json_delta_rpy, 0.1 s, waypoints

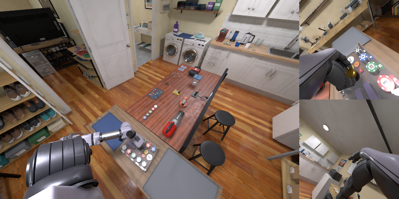R 317 -250 429, 88 0 -47, 47 0 88, 96, tips 15 -12 123, 26 105 124, 5 106 125, -16 106 122, -40 102 103. L 253 340 118, 1 1 -100, -39 92 0, 26, tips 15 -26 124, 22 -67 126, 5 -66 125, -12 -43 56, -28 -40 51. Base. Head 59 48. Camera 200 68 998, 34 57 -74, 86 -51 0

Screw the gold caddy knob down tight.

{"right": {"position": {"x": 0.1, "y": -0.3, "z": 0.1}, "rotation": {"roll": 0.2, "pitch": 0.3, "yaw": -0.3}, "thumb": {"thumb_x": 0.0, "thumb_y": 0.1, "thumb_z": 0.0}, "index": {"index_x": 0.0, "index_y": -0.1, "index_z": 0.0}, "ring": {"ring_x": 0.0, "ring_y": -0.1, "ring_z": 0.0}}, "left": {"position": {"x": -0.3, "y": -0.8, "z": 0.2}, "rotation": {"roll": -0.1, "pitch": 0.7, "yaw": -15.8}, "grip": 0.12, "thumb": {"thumb_x": 1.8, "thumb_y": -16.7, "thumb_z": -4.0}, "index": {"index_x": -1.0, "index_y": 8.8, "index_z": -2.0}, "middle": {"middle_x": 0.0, "middle_y": 6.5, "middle_z": -1.9}, "ring": {"ring_x": 0.1, "ring_y": 0.0, "ring_z": -0.1}, "little": {"little_x": 0.4, "little_y": 0.7, "little_z": 0.5}}, "base": {"forward": 0.1, "left": -0.5, "turn_left": 0.0}, "head": {"pan": -0.2, "tilt": 0.0}}
